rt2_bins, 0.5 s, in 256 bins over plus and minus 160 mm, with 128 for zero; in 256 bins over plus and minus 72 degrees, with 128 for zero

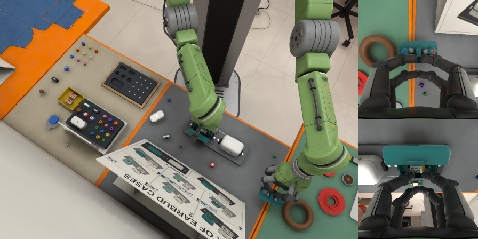R 441 -34 48, -19 9 -98, -41 -91 0, 14, tips 19 -15 146, 18 15 146, -18 8 146, -18 -3 147. L 651 197 64, 28 -14 -95, -43 -90 0, 4, tips 19 10 131, 18 -10 131, -18 -6 130, -18 6 130. Base. Camera 741 -102 853, -35 -4 -94, -11 99 0

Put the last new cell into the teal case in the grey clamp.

0 127 128 118 128 128 128 255 128 128 128 128 128 128 128 128 128 128 128 128 128 128 128 128 128 128 255 128 128 128 128 128 128 128 128 128 128 128 128 128 128 128
